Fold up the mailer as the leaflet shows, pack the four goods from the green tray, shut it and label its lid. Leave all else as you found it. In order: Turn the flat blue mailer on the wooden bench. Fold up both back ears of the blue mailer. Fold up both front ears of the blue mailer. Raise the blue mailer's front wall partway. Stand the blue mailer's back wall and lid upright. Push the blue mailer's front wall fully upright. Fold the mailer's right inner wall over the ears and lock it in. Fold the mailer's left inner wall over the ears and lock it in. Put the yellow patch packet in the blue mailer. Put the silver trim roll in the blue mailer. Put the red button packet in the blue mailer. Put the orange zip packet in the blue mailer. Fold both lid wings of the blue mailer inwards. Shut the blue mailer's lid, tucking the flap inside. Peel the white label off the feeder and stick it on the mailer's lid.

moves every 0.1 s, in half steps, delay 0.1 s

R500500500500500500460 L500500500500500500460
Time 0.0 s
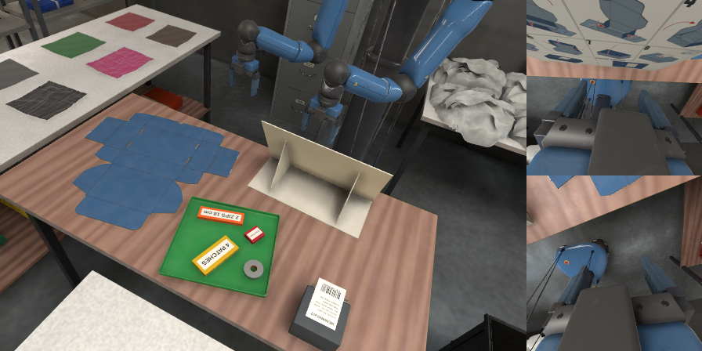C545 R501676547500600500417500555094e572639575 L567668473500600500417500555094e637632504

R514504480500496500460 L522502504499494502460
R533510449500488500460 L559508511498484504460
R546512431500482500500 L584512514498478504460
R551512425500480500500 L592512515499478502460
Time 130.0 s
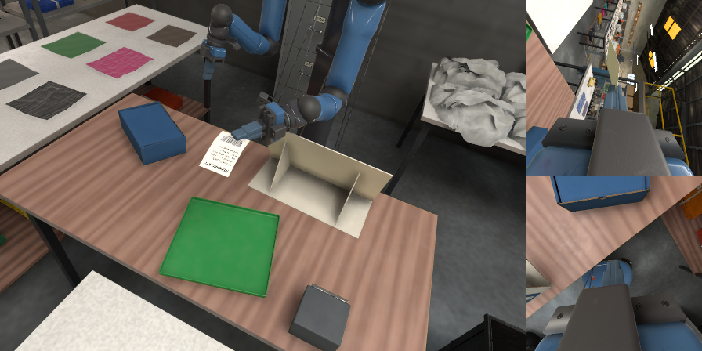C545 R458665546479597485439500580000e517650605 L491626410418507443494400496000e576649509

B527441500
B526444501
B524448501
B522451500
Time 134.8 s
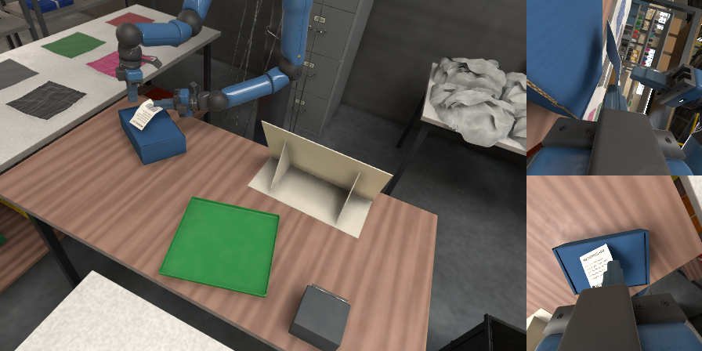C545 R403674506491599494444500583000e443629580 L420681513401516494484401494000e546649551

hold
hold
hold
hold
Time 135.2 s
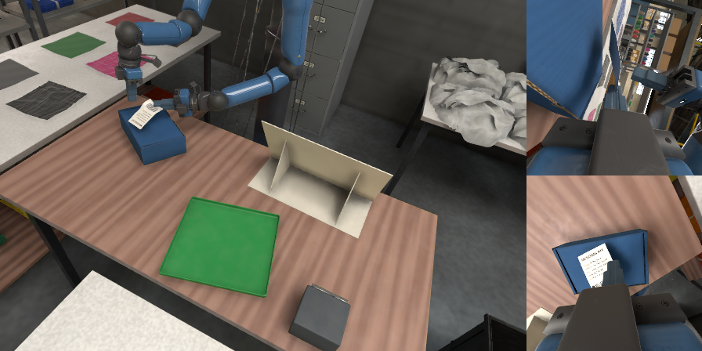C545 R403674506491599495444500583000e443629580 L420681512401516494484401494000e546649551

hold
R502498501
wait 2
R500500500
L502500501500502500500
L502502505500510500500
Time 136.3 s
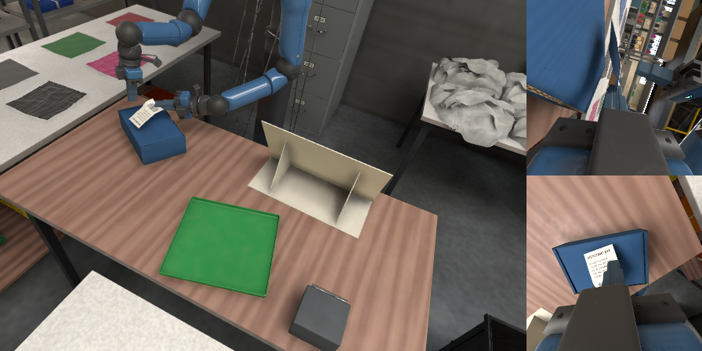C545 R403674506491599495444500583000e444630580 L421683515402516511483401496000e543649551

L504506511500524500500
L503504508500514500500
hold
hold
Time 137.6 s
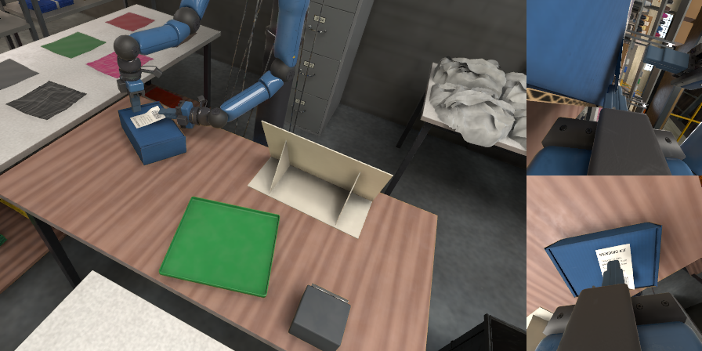C545 R407686504499600500444500583000e442625575 L424693518404516522483401498000e538650548

R500560500
R500540500
R500520500
hold
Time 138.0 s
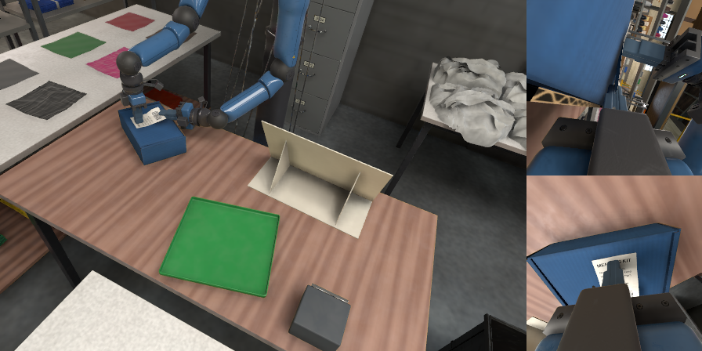C545 R407696503500600500444500583000e441624574 L423693518404516522484401498000e537649548

hold
hold
R499514502501500498500 L499502497500500500500
hold
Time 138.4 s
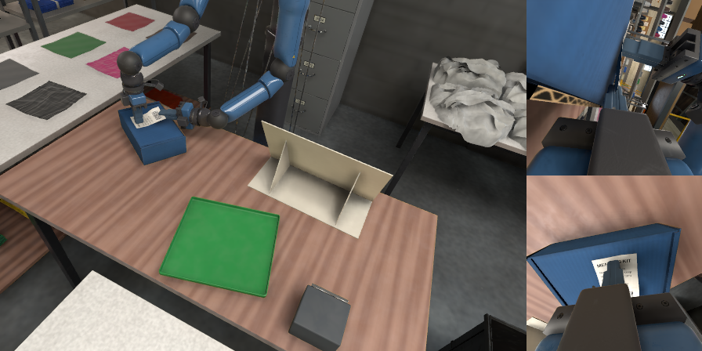C545 R407696503499600499444500583000e441624574 L423693518404515522484401498000e537650548

hold
hold
L499500497498500499514
hold
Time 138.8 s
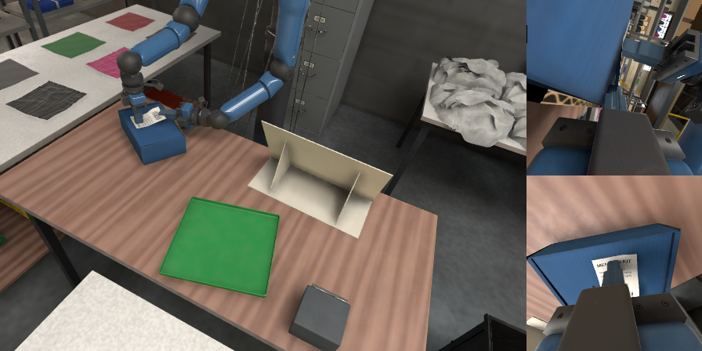C545 R407696503500600499444501583000e441624574 L423693518404515522484401497000e537650547

hold
hold
hold
hold
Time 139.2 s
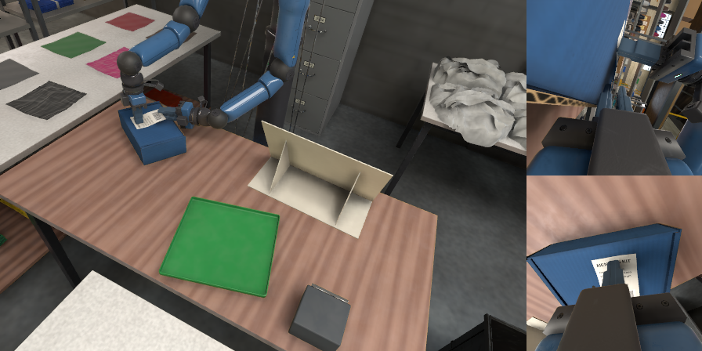C545 R407696503500600499444501583000e441624574 L423692517403514522485401498013e537650548

hold
L502504501499500497500
L513500500
L541498493
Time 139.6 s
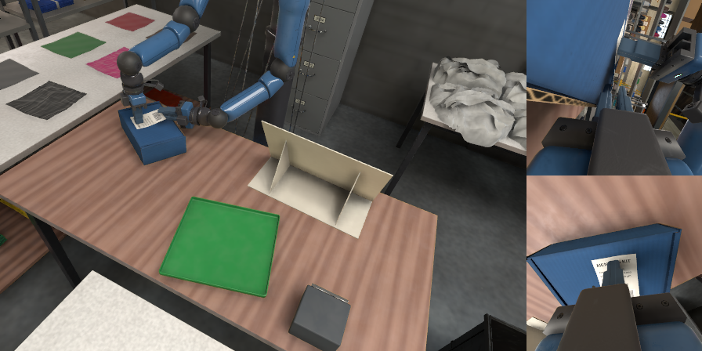C545 R407696503500600499444501583000e441624574 L424692517404515522484401499014e538650548

L566494483
L571486467
L557486463
L528492478
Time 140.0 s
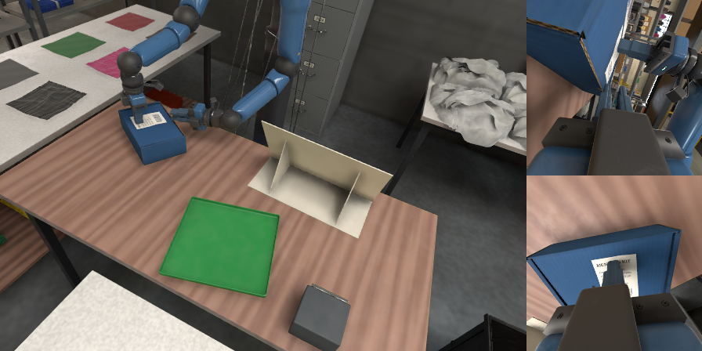C545 R407696503499600499444500583000e441624574 L438690512404516522484401499014e542649555

hold
hold
hold
L499502497
R499510502 L500500496501500498526
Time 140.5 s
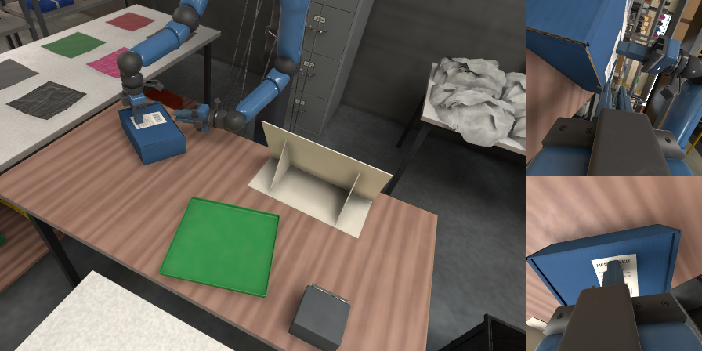C545 R407696503500600499444501583000e441624574 L439689511404516522484401499014e542649555

R502500501 L509492486
R502486501 L524480474500496500500
R514476509 L532474466
R528474520 L535472468500496500500
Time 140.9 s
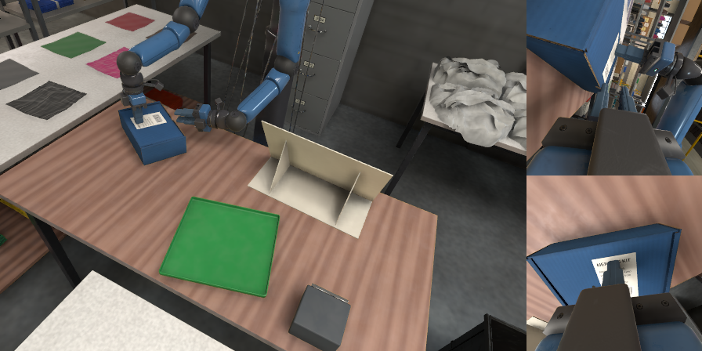C545 R407694503500600500444500583000e442626576 L443687507403516520483401498037e541648557

R537490524 L537472469500494500500
R537508524 L534472470
R524524516 L521482479500498500500
R506532505
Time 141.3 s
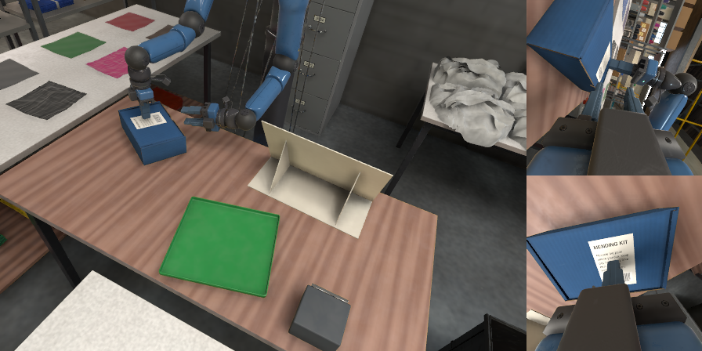C545 R415694509500600500444500583000e447632582 L450681501403516517483401498040e540648560

R500524500
R500508500 L498502499
R500498500
R502484501
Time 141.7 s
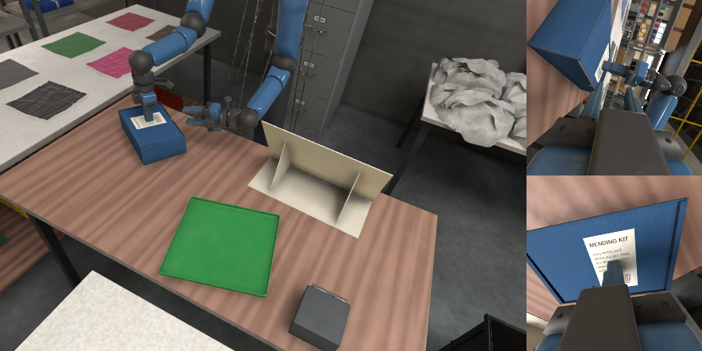C545 R415696509500600499444500583000e447632582 L450681500403516517483401498040e540648559

R512474508
R526476519
R535490523
R537506524
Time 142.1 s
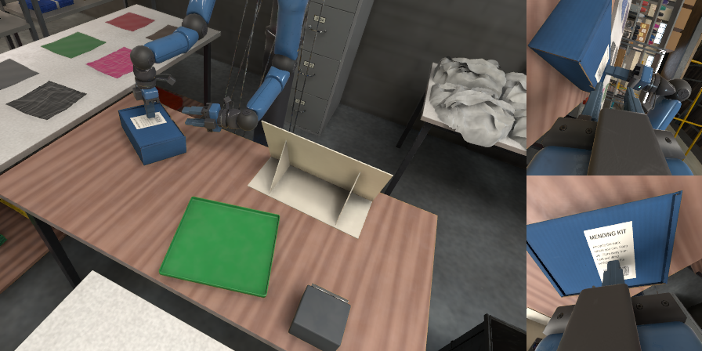C545 R418692511500600500444500583000e450635586 L450681500403516517483401497040e540648559

R524522516
R508534506
R500528500
hold
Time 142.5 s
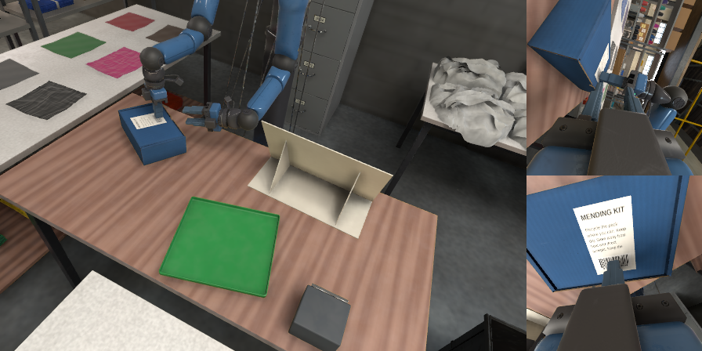C545 R423697514500600500444500583000e452637588 L450681500403516517483401498040e540648559

hold
hold
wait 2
L499500497
L497500496
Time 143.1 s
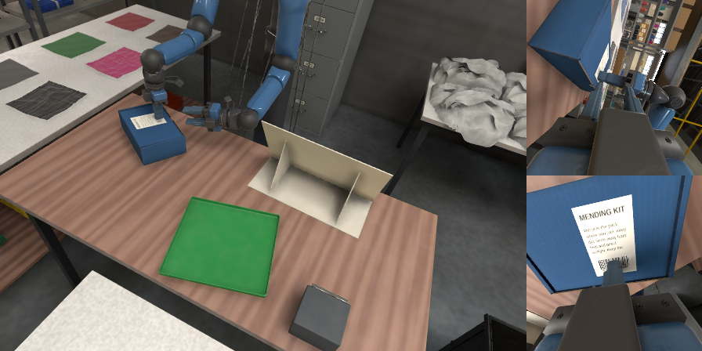C545 R423697514500600499444500583000e452637588 L451681500403516517483401498040e540648559

hold
hold
R497470507497500505540
R492436521492500512500
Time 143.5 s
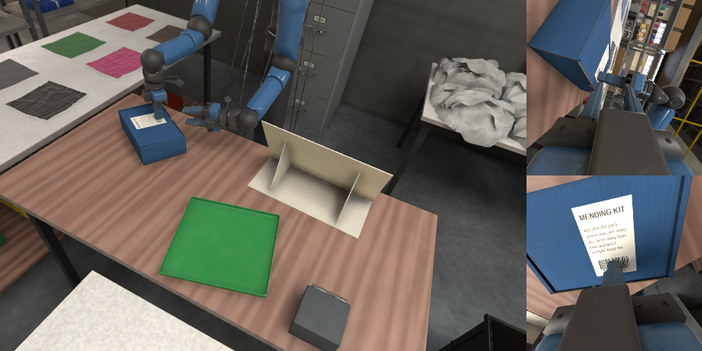C545 R422694515498600499444500583000e453638590 L450681500403516517483401497040e540648559

R481436549490500515500
R473458576490500515500
R469470589491500514500
R465474592491500514500
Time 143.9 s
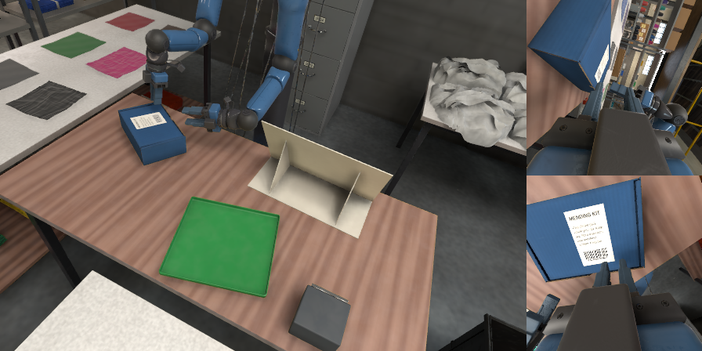C545 R417684529487599491444500583033e457645604 L450681500403516517483401497040e540648559

R464476589491500514500
R468478582491500514500
R480486550
R493494519
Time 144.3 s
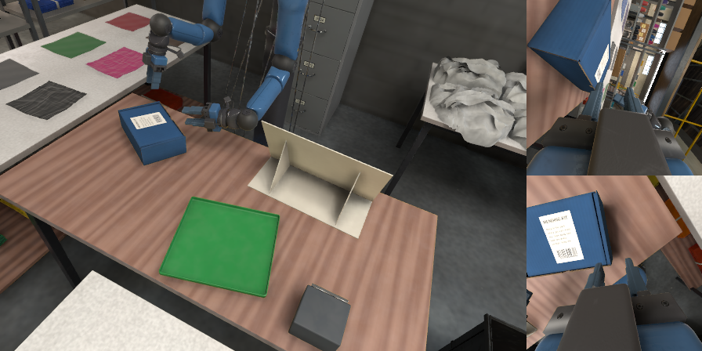C545 R411679545479597485444501583040e462649619 L450681500403516517483401498040e540648559

R499500502502500501500
hold
hold
hold
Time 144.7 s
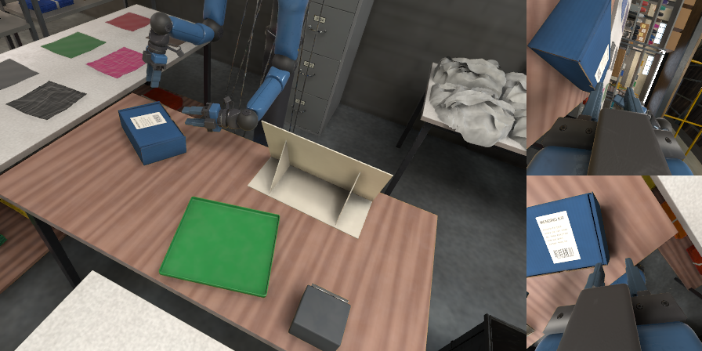C545 R411679545479597485444500583040e462649619 L450681500403516517483401497040e540648559

hold
hold
hold
hold
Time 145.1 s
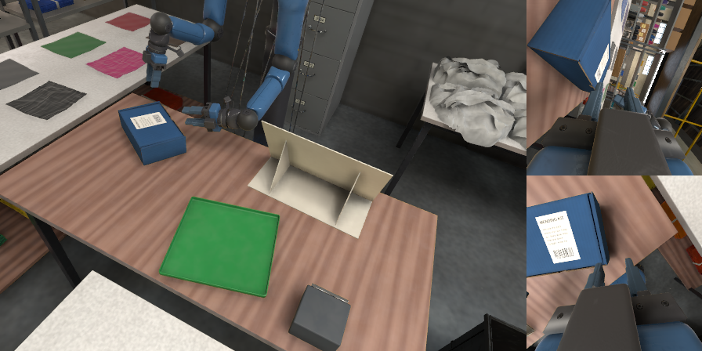C545 R411679545479597485444500583040e462649619 L450681500403516517483401497040e540648559

hold
hold
hold
hold
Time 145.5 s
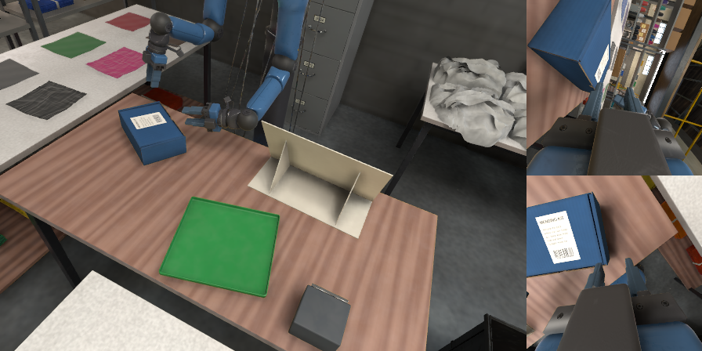C545 R411679545479597485444500583040e462649619 L450681500403516517483401497040e540648559

hold
hold
hold
hold
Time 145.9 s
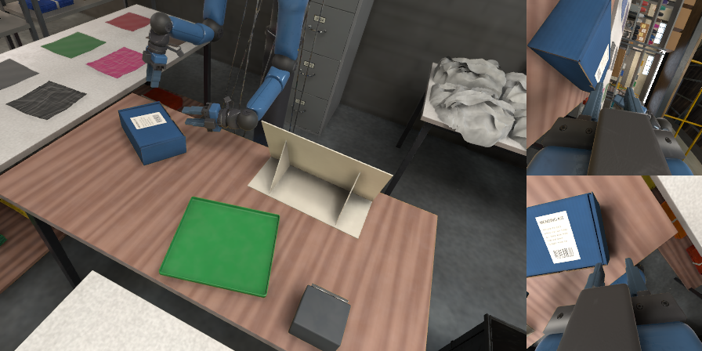C545 R411679545479597485444500583040e462649619 L450681500403516517483401497040e540648559

done
